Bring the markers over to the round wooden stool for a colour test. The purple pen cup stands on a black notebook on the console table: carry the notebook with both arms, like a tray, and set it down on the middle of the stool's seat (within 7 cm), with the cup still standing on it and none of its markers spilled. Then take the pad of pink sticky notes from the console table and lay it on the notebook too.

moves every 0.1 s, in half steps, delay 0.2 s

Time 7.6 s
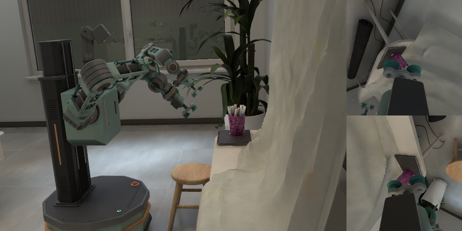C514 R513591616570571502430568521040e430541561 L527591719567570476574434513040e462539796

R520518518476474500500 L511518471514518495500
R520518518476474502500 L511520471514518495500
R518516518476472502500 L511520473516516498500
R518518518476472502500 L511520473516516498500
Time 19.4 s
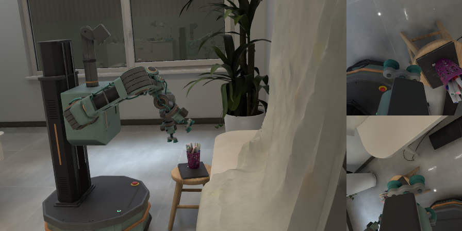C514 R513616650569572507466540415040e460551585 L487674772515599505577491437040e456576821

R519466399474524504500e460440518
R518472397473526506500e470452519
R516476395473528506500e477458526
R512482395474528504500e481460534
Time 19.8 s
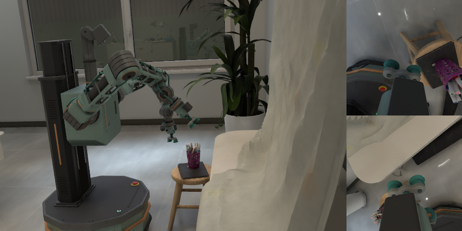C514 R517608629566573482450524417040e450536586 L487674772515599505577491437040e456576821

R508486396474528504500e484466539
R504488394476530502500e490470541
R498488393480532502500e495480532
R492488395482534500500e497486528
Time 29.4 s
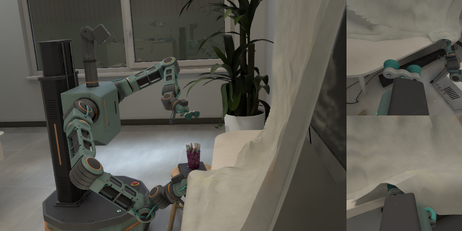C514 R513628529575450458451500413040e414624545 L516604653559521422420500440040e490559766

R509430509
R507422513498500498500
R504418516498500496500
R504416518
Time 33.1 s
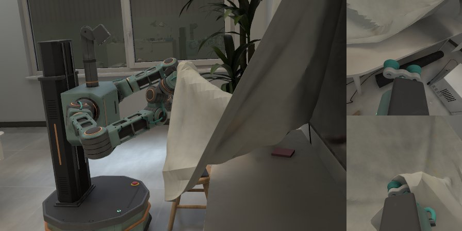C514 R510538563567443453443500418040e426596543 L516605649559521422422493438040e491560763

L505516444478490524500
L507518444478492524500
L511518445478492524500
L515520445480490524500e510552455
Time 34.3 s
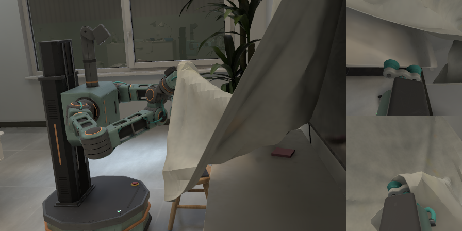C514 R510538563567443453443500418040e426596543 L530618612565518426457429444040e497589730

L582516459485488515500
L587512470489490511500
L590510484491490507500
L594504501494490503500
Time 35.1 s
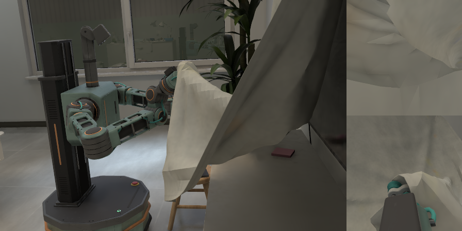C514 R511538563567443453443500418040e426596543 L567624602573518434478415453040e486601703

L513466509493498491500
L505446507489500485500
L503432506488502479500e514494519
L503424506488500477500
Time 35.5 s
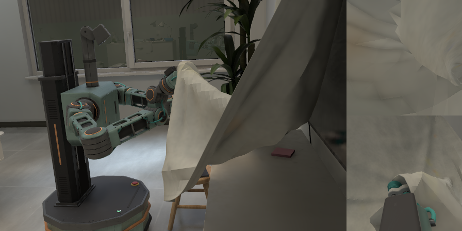C514 R511538563567443453443500418040e426596543 L573619605575512435475414455040e485601700

L500422504490500475500
L498418504490500473500
L496418502492500473500
L494418501494498473500
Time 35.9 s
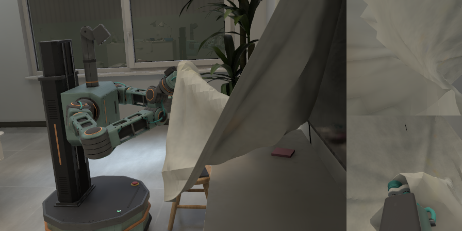C514 R510538563567443453443500418040e426596543 L573603606575493434460417462040e487598703

L490420499494498473500
L490420499494498473500
L490420499498496474500
L486420501498496476500
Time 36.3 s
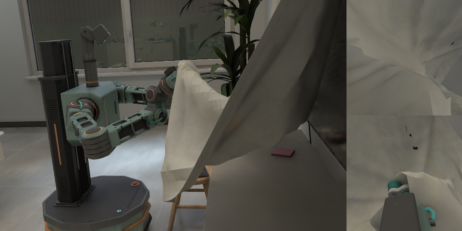C514 R510538563567443453443500418040e426596543 L571585606573476436444425465040e487593703

L484418501500496476500
L484420499500496478500e496476496
L484422499502496478500
L482422500502494478500
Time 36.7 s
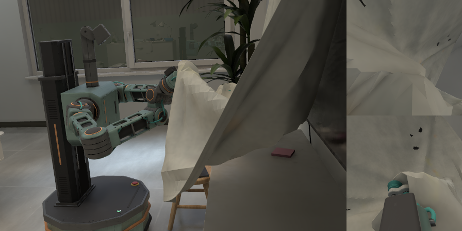C514 R511538563567443453443500418040e426596543 L568567606569462438432436463040e486586702

L480422500504494480500
L480430500503496484500
L482440500503496486500
L488454501503496488500
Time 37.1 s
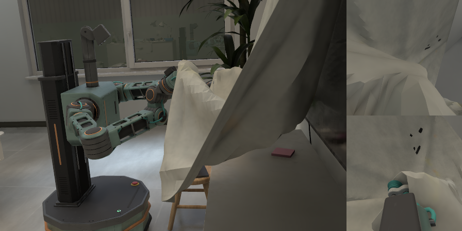C514 R510538563567443453443500418040e426596543 L564550606565454440425448459040e485579701

L490468501501498492500
L494482501
hold
hold
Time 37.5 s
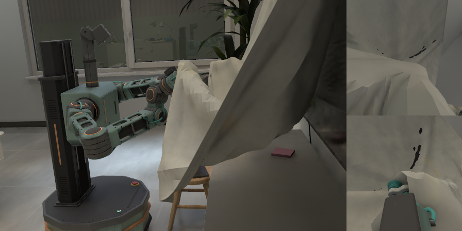C514 R510538563567443453443500418040e426596543 L561542606563450441423454456040e484574701

L500500500
hold
hold
hold
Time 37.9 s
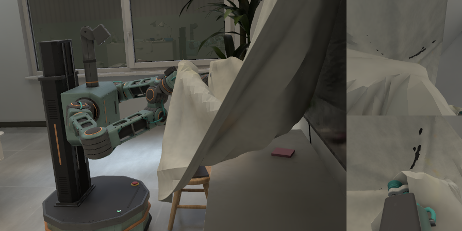C514 R510538563567443453443500418040e426596543 L562541606563450441423454457040e484574701

hold
hold
hold
hold
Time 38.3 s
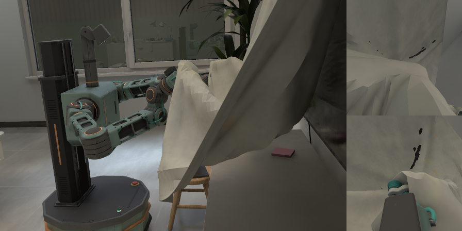C514 R510538563567443453443500418040e426596543 L562541606563450441423454457040e484574700

hold
hold
hold
hold
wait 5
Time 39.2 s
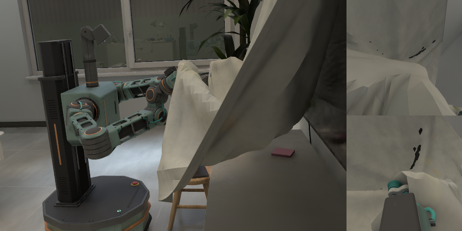C514 R510538563567443453443500418040e426596543 L562541605563450441423454457040e484574700

R496510498504498500500
R495524493510496503500
R493542487516492505500
R492558483520488506500
R488574481525486508500
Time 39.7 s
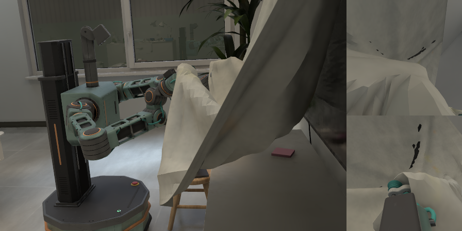C514 R510542562569446452445504417040e425597542 L562541606563450441423454457040e484574700

R484584478529484513500
R480588478531486515500
R478592478531488517500
R478592480530490519500
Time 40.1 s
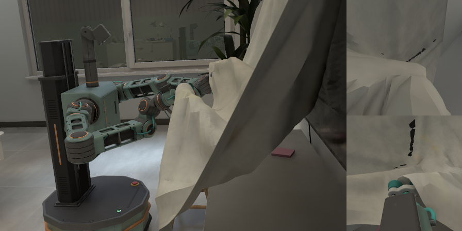C514 R507559558578461451454517413040e413598538 L562542606563450441423454457040e484574700

R476592482530490519500
R473590483530490521500
R471592483530492523500
R469592483530494525500
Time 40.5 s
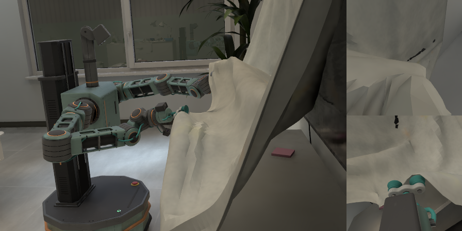C514 R502578553585483451457530415040e395594535 L562541606563450441423454457040e484574700

R471590483530494525500
R469590483530496525500
R469586489530496525500e471480505
R472580497532496525500e482486504
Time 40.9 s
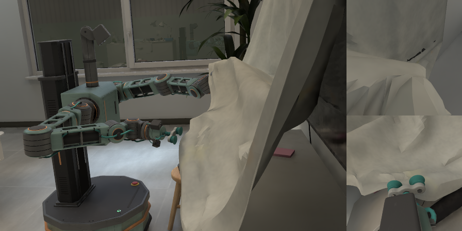C514 R496598549588508453455541421040e380589535 L562541606563450441423454457040e484574700

R479572510532494523500e492496501
R496554538529488515500 Le500502500
R516540566527484509500
R534520584522482504500
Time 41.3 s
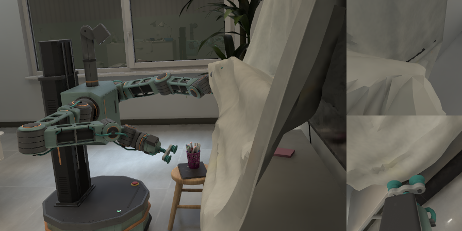C514 R491614550587531462451550429040e375587536 L561541605563450441423454457040e484573701

R544502592514480497500
R545496597511480495500
R547494597509480493500e574524501
R546494591509480493500e570528506
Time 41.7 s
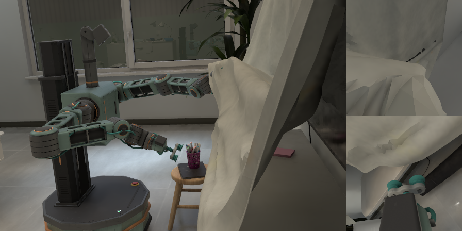C514 R498618569591536479460560431040e385591535 L562541606563450441423454456040e484574700

R541496582509482493500
R532494567507486493500
R523496550505488494500
R512498527
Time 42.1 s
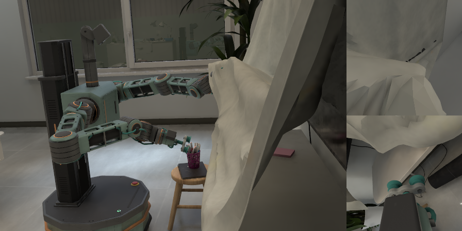C514 R508617588594533494473566430040e401596535 L562542605563450441423454457040e484574700

hold
hold
hold
hold
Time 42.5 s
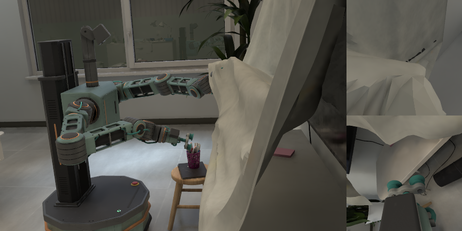C514 R510617593595531498477567430040e406598536 L562541606563450441423454457040e484574700

hold
R500498500
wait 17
R519500508
R543500518
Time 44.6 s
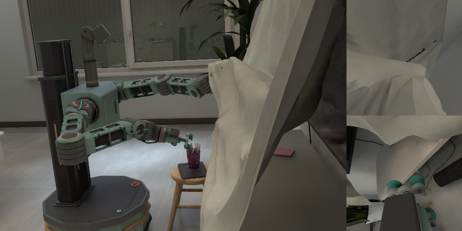C514 R510616593595531498477567430040e406598536 L562541606563450441423454457040e484574700

R568500526502502500500
R586500530504502500500
R598500529504504500500e593524537
R602500526504504500500e589522540 L500498502
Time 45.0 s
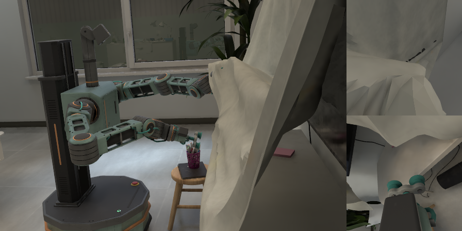C514 R521617597595531498476568431040e416600539 L562541606563450441423454456040e484574701

R602502522504504500500e582518546 L498490502
R603502516504506500500e578514549 L496480502
R604504510504506500500e573510553 L494474501502500500500
R604506504504506500500e567506552 L494474501
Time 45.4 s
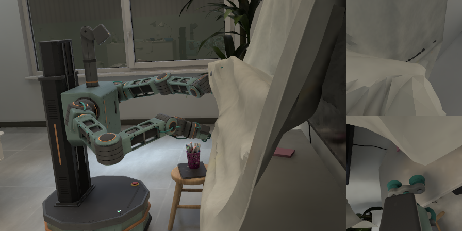C514 R544617602595532496474570434040e435604548 L561540606563450441423454456040e484573701

R604504500502506498500e565502556 L496474504
R605504496502506498500e565500562 L496474502500500502500
R605506494502504500500 L494474501
R605504492502504500500 L494474501
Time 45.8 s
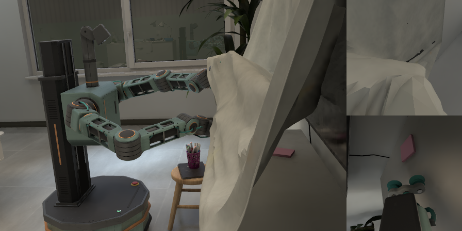C514 R567618602594532493471572437040e451605560 L560535606563451440423454456040e484570702

R606502488 L494474503502502500500
R602504487500502498500 L494474501
R587508488 L494474501
R569510488 L494476501500500502500
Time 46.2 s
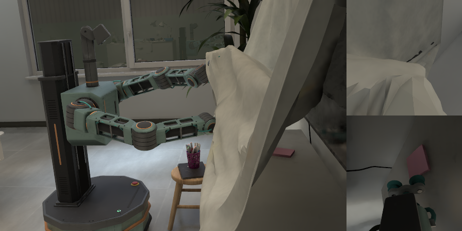C514 R590620600594533491469572439040e465603577 L559529606563451440423454456040e483566703

R545514492 L496476502
R520514496 L494474503
R506516497500502500500 L494474501502502502500
R500514498 L494474501
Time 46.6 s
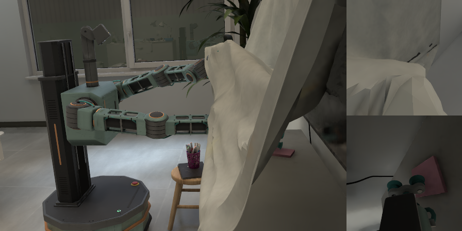C514 R603623599594533491469573439040e476599599 L558524607564452440423453456040e482563703

R492510501 L494474503
R482506504 L496478502
R465506507e469526423 L498486500
R451504509
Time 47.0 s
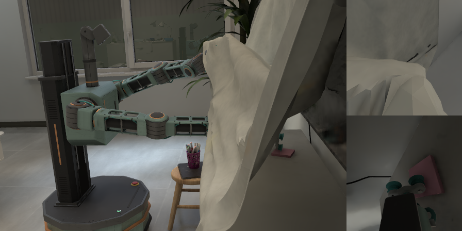C514 R603625599594533490469573439040e476600601 L557519607564453439423453456040e481559703

R435504512500500504500
R422504517501500508500
R416506518502500516500 L500498500
R416506516504500524500e468506453
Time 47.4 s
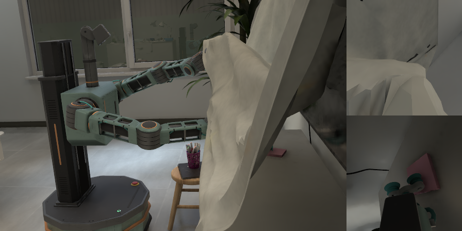C514 R591625601593534490467572439040e469604584 L557518607564453439423453456040e481559703

R416508516503500528500
R418508516503500528500
R422508515502500526500
R430508514502500524500
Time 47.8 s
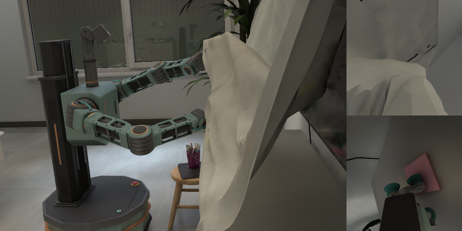C514 R573626605587549491456567440040e461605572 L557518607563453439423453456040e481559703

R447508509502500520500
R461506506502500516500
R476496502503502512500
R488484499505504513500
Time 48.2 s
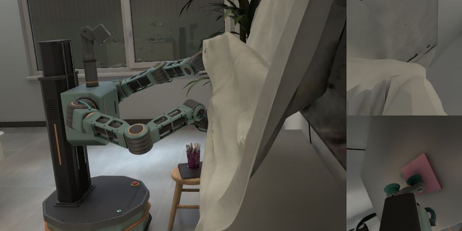C514 R560626608578562492446561441040e460603570 L557518607563453439423453456040e481559703

R490478495509508515500e515464513
R486480495514514521500e519452516
R483484492516518526500e520446520
R483488492516518528500e518446526
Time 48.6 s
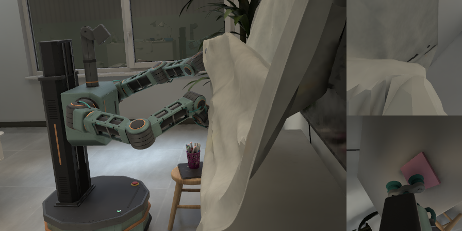C514 R556623607571570492438558447040e462599571 L557518607564453439423453456040e481559703

R482492494516520528500e516444526
R482496494514520527500e512438523 Le502504502
R484496495512518523500e510438523
R487496493508516519500e504448518
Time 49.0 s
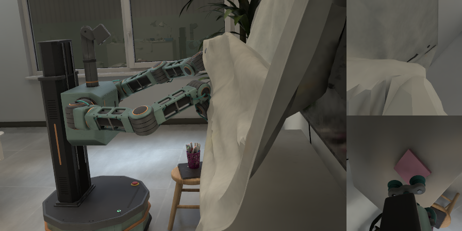C514 R553622606555584493421549464040e465587576 L557518607564453439423453456040e481559703

R490496495505510513500e501466512
hold
hold
R500500500500500500500
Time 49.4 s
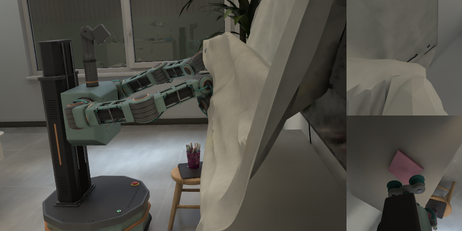C514 R550621605544590493412541474040e466576580 L557518607564453439423453456040e481559703

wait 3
R500500500
R500502500502504504500
R500504500505510509500e506488517
R500508502509514513500e508476525
R498512502510520517500e515476538
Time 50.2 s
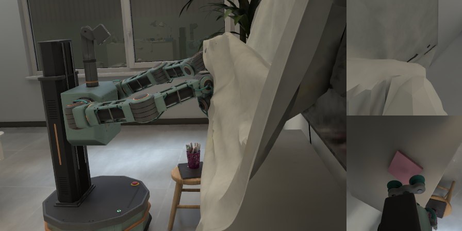C514 R550621605542590493411540476040e467576581 L557518607564453439423453456040e481559703

R498514502512524519500e518478546
R500516502512524521460e519478558
R500518500510524521500e524482570
R502520500508522521500e528494587
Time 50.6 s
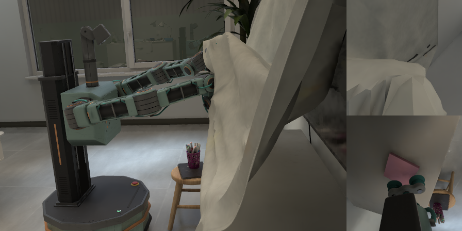C514 R550624605530595496405530492040e470571588 L557518607564453439423453456040e481559703

R502518500504516518500e529506599
R502520500503512514500e525524595
R504516500501508510500e519530578
R506512501
